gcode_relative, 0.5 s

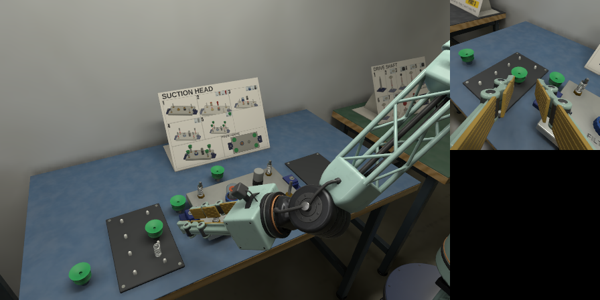R 989 -388 139, 45 -72 -53, -85 -53 0, 42. Base. Camera 1161 93 707, -39 -72 -57, -88 47 1

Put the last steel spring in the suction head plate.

G91 G1 X67.3 Y-6.0 Z-50.9 A0.5 B0.4 C-4.0 S42.4
